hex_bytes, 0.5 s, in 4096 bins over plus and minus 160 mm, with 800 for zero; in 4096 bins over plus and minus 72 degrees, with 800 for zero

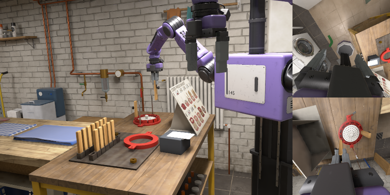R 46 227 1690, 0 100 0, -93 0 37, 11. L 150 58 679, 0 100 0, -52 0 85, 94. Base. Camera 494, -1 19 98, 100 6 0

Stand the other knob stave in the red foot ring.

8047FA9E78027F7800FFF800800800800800800000800800800
